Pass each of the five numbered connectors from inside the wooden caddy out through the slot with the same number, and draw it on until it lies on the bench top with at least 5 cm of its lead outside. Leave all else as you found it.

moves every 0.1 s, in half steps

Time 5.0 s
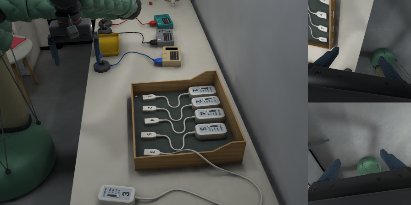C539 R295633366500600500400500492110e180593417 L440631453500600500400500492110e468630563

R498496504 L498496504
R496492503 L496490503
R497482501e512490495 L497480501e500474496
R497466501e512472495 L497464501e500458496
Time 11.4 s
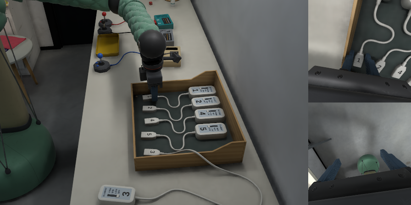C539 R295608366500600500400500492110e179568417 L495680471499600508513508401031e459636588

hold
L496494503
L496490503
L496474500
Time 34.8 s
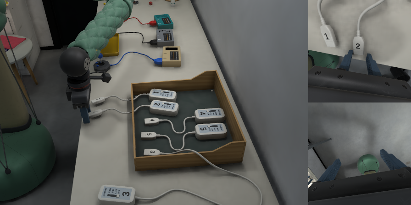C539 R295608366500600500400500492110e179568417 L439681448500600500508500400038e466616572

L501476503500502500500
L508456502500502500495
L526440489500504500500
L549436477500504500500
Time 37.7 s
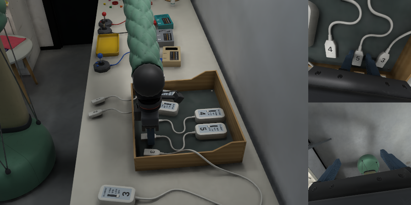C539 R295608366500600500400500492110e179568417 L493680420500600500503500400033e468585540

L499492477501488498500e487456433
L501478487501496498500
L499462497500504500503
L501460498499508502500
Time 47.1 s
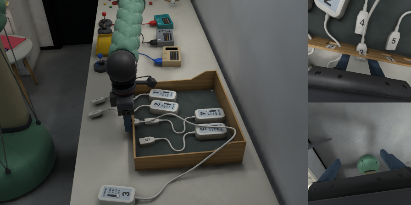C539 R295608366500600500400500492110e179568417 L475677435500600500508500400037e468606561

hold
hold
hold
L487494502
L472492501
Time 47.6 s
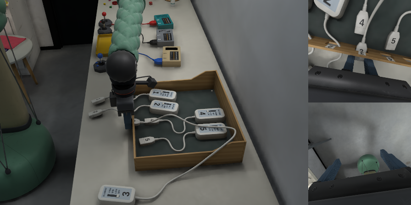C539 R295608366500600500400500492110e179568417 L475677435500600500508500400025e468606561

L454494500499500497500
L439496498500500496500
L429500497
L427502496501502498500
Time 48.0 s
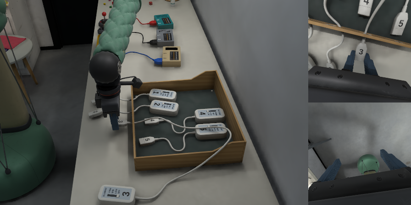C539 R295608366500600500400500492110e179568417 L463677433503600500509500400025e469603559

L426508498
L428510499500500500500e503436458
L432510499e500442454
L442508498e499446456
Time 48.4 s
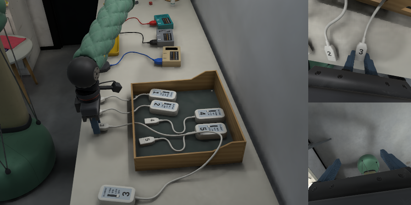C539 R295608366500600500400500492110e180568417 L448680433504600501508500400025e469595554

L460502498499500502513e498456462
L481498501e498468474
Le499476481
hold
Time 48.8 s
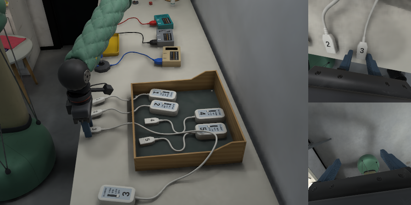C539 R295608366500600500400500492110e180568417 L443681432503600500508500400038e469592551

hold
hold
hold
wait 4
L500496504
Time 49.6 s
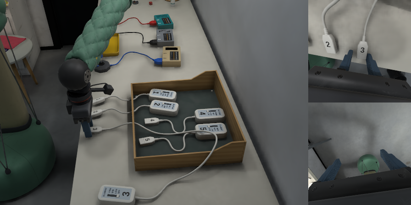C539 R295608366500600500400500492110e179568417 L443681432503600500508500400038e469592551

hold
L500494504
hold
hold
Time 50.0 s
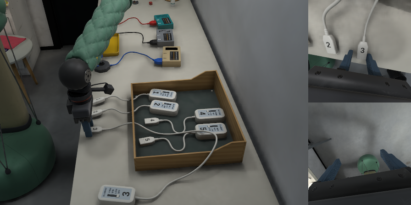C539 R295608366500600500400500492110e180568417 L444681432503600500508500400038e469592552

L501474503
L508452502500496500495
L533434493500494500500
L561432485500492500500
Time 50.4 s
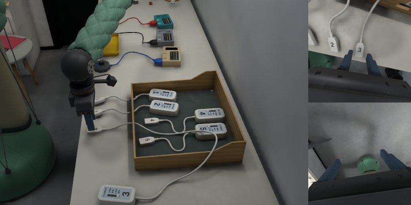C539 R295608366500600500400500492110e179568417 L448671431503600500511500401038e469594554

L584442476499492502500
L596458471499492502500
L603466470500492500500
L602472472500492500500e494438449
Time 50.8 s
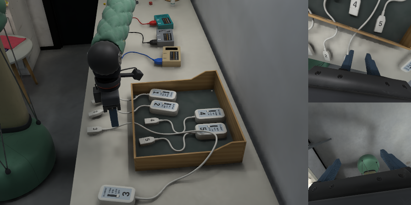C539 R295608366500600500400500492110e179568417 L469664424501600501517500401033e468588550

L605478476499492502500
L606492481499492502500
L595514486
L576536491499496497500
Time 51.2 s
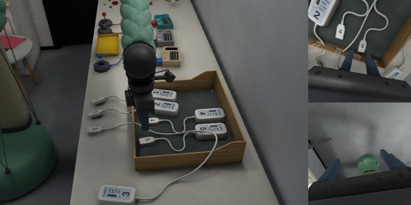C539 R295608366500600500400500492110e179568417 L490665419499600500521500402033e467580542

L542546498
L520546502
L503528504
hold
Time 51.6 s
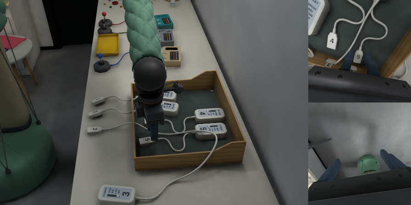C539 R295608366500600500400500492110e179568417 L494674418500600500522500403033e467579538

L495494504500500500500
L497494505
hold
L498498504
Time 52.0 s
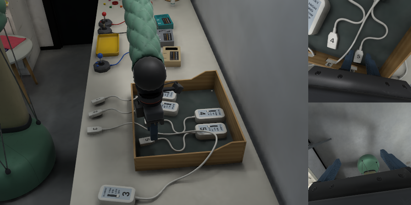C539 R295608366500600500400500492110e179568417 L494673419500600500522500403033e467579538

L498508504
L498520504
L497528505
L497526505
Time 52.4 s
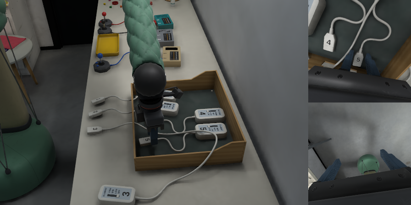C539 R295608366500600500400500492110e179568417 L494679419500600500522500403033e466579536

L499514506
hold
L498500504498500499479
hold
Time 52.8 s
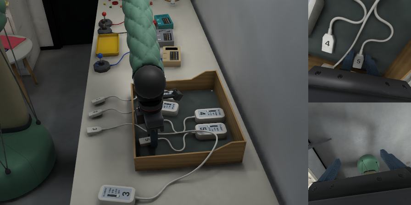C539 R295608366500600500400500492110e179568417 L494680419501600500522500403025e466579535

hold
hold
L500494504
L501476503500502500500
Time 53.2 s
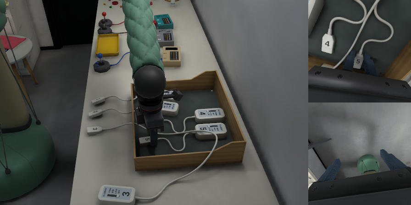C539 R295608366500600500400500492110e179568417 L494680419500600500522500402025e466579535

L501452503500504500500
L494424494500508500500
L484410484500510500500e494476478
L462420461500512500500
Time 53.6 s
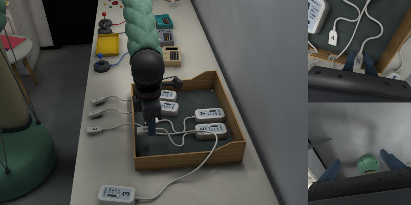C539 R295608366500600500400500492110e179568417 L492665416500600499516499401025e466578538

L444444444502512501500
L439458437500512500500
R497500501 L447466443500510500500
L474480468
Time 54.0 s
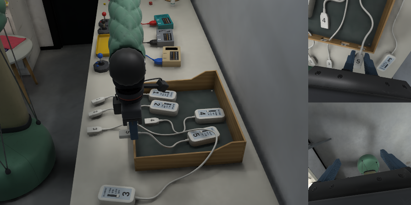C539 R295608366500600500400500492110e179568417 L481658403500600500509500400025e463568527

R497494505 L505490487
L545506505
L572522510
R499498502 L568544510
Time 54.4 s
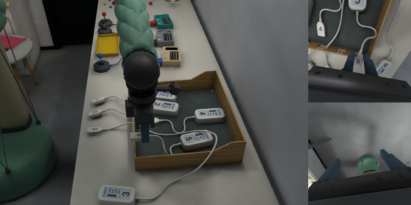C539 R295608367500600500400500492110e179568417 L492661403499600500508500400025e462569523

L545560506
R497498501 L520560504
L503546504
R496496503 L495524504
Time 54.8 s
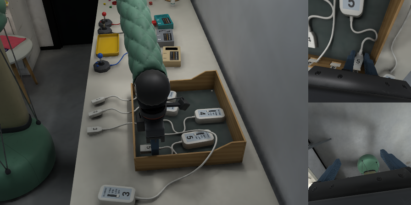C539 R295608366500600500400500492110e179568417 L496674403500600500509500400025e461572518

L496504503498502499500
hold
hold
hold
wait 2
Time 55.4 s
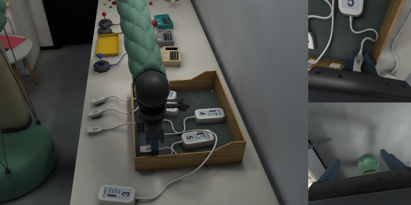C539 R295608366500600500400500492110e179568417 L496674403500600500508500400025e462572518

L496494500
hold
hold
hold
L490502501
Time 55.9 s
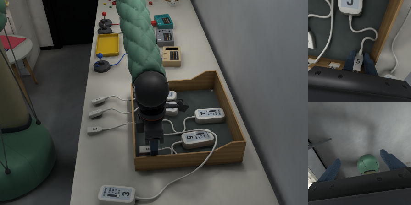C539 R295608366500600500400500492110e179568417 L495674403500600500508500400025e461572518

L479508500
L466506500
L457500499
L459496500
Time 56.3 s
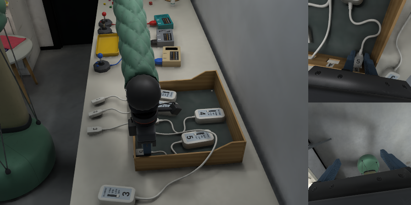C539 R295608366500600500400500492110e179568417 L489676402500600500508500400025e461572518

L468496500500500500510
L478496502
hold
hold
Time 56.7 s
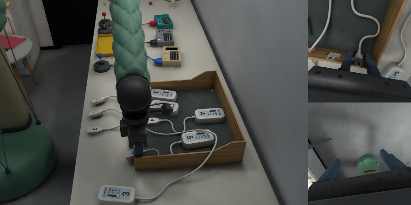C539 R295608366500600500400500492110e179568417 L485676402500600500508500400035e461571518

L499490502
L501468503
L503444504e497494489
L498438504e498496492
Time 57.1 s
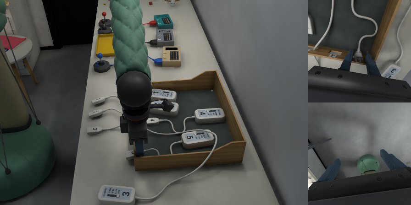C539 R295608366500600500400500492110e179568417 L485671402500600500508500400035e462570520

R498496504 L489446503500500500515
L465470501
L445490500
L454520500
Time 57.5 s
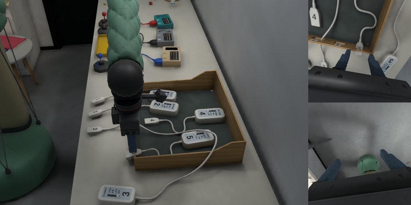C539 R295608366500600500400500492110e179568417 L481665402500600500508500400050e462569522

L474536502
L491528504
hold
hold
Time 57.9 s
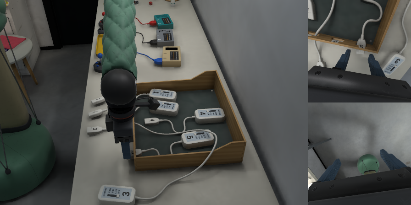C539 R295608366500600500400500492110e179568417 L476671401500600500508500400050e462569521

L498494504
L498498504
L499510502
L501522503
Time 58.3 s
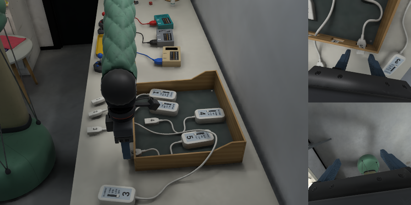C539 R295608366500600500400500492110e179568417 L476672401500600500508500400050e462570520

L503530504
L504528505500498500500
L503514504
L498502504
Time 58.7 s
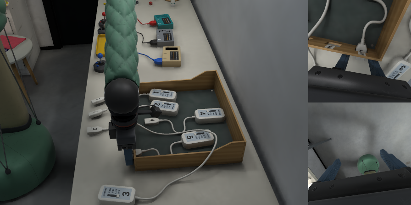C539 R295608366500600500400500492110e179568417 L477678402500600500509500400050e461571518

hold
L496494503500500500462
hold
hold
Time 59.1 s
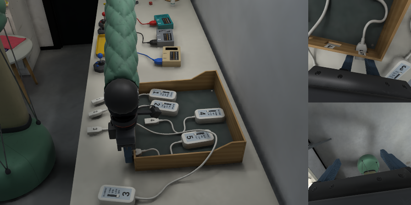C539 R295608366500600500400500492110e179568417 L477678402500600500508500400025e461571518

hold
L496494503
L481492501
L462492499
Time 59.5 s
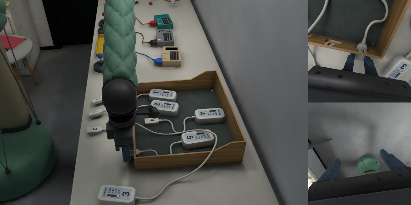C539 R295608366500600500400500492110e179568417 L475678401500600500508500400025e461571518

L442492498
L429496495
L425500495
L424506497
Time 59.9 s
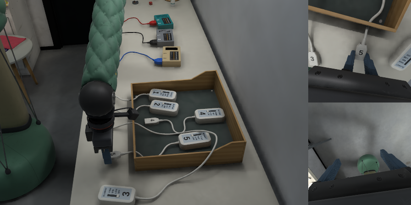C539 R295608366500600500400500492110e179568417 L460678400500600500509500400025e460568516

L422508496
L425508495
L435506498e487500461
L446506498500500500513
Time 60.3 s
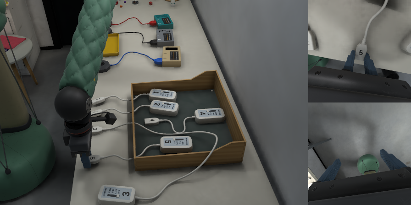C539 R295608366500600500400500492110e179568417 L446681399500600500509500400025e458566512

L468502500
hold
hold
hold
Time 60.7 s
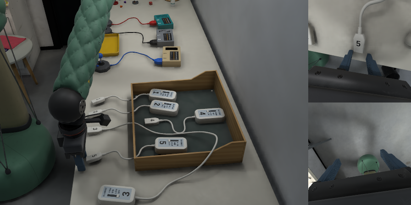C539 R295608366500600500400500492110e179568417 L444681399500600500509500400038e458566511

hold
hold
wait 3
L503476504
L507456508500500500496
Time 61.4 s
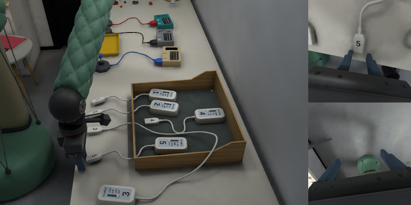C539 R295608366500600500400500492110e179568417 L444680399500600500509500400038e458565512

L521438521
L538434539
L557446559500498500500
L565466572
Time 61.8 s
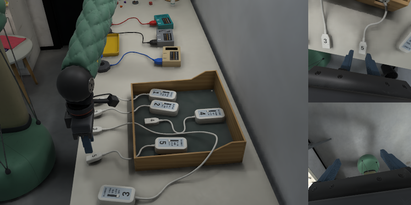C539 R295608366500600500400500492110e179568417 L451669406500600500509500400034e462567525

R499498502 L569472577500498500500
L569474577
L574476577e518572579
L576478574501498498500e513586571
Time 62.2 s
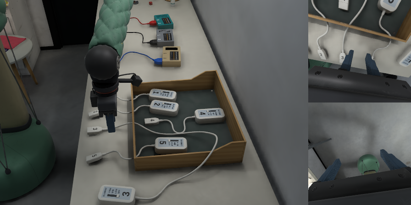C539 R295608366500600500400500492110e179568417 L466664421499600499510499400034e468582546

L580484569
L585490565
L588494560
L588502555503498499500
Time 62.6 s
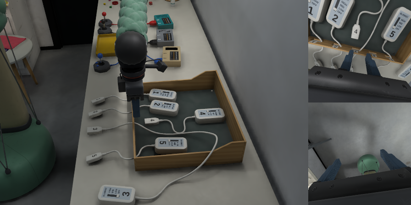C539 R295608366500600500400500492110e179568417 L485662434499600499511499401034e468607560

L575522546e498512512
L557540534
L532546520
R496498503 L510540510
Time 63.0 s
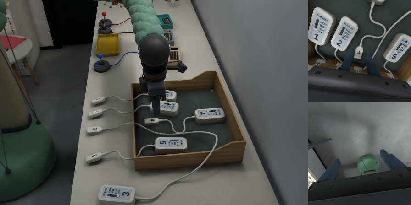C539 R295608366500600500400500492110e179568417 L497670440499600500511500401034e467613564

L500522504
R496496503 L498506504498500499500
hold
L495496504
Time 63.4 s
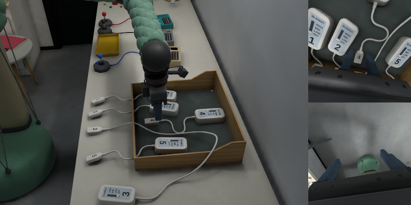C539 R295608366500600500400500492110e179568417 L498674441500600500512500401034e467614564

hold
hold
R499498502 L495496502
hold
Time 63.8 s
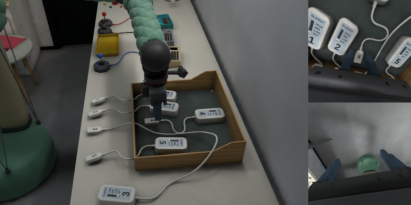C539 R295608366500600500400500492110e179568417 L498674440500600500512500401034e467614564

hold
L495494504
hold
hold
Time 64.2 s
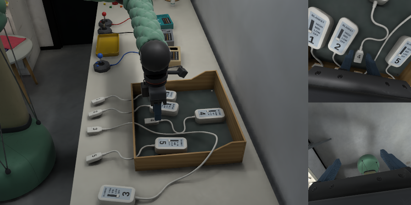C539 R295608366500600500400500492110e179568417 L498673440500600500512500401034e467614564

L496510503
L495522502
L495528502
L495524504
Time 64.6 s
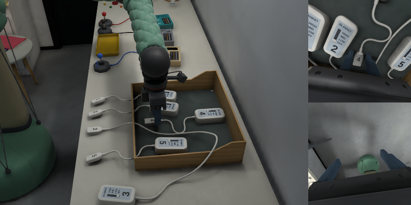C539 R295608366500600500400500492110e179568417 L497679440500600500512500401034e468613564

L495514504
R496496503
L495496504
L495496504500500500478
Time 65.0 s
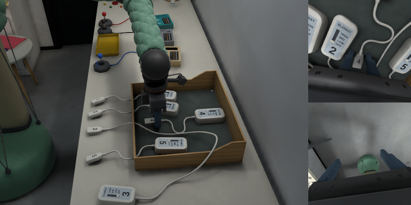C539 R295608366500600500400500492110e179568417 L497680440500600500512500401034e468613564

hold
hold
hold
L495492504
L495472504500502500500
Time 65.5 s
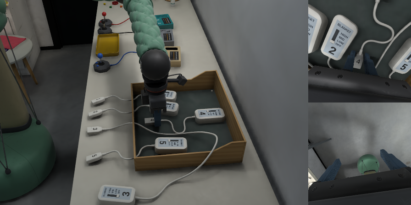C539 R295608366500600500400500492110e179568417 L497680440500600500512500401025e468613563

L490448501
L478424490500502500500
L465412476
L449422451500504500500
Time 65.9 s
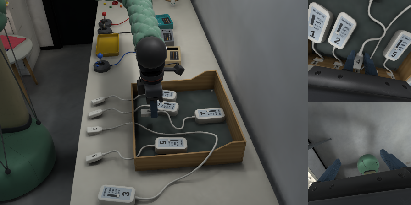C539 R295608366500600500400500492110e179568417 L494667437500600500511500401025e468610562

L437448431e507332417
L434460425500504500500
L435468428
L459478450
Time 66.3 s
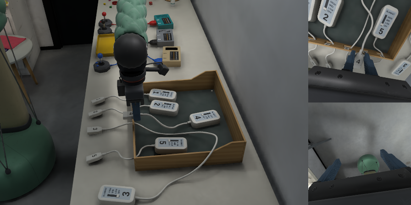C539 R295608366500600500400500492110e179568417 L483659424500600501509501400025e468582547

R498496504 L491490475
L538504498
L570518509
L569542511
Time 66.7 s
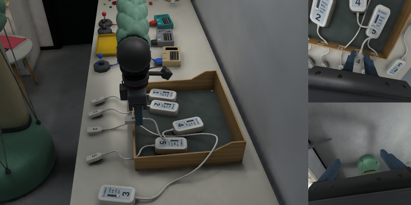C539 R295608366500600500400500492110e179568417 L487660419499600500508500400025e467577542

L551560507
R495498502 L524562506
L504550505
L495526504
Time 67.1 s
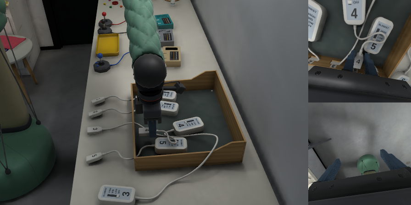C539 R295608366500600500400500492110e179568417 L494673419500600500508500400025e466577538

hold
hold
hold
R497498501 L498496504
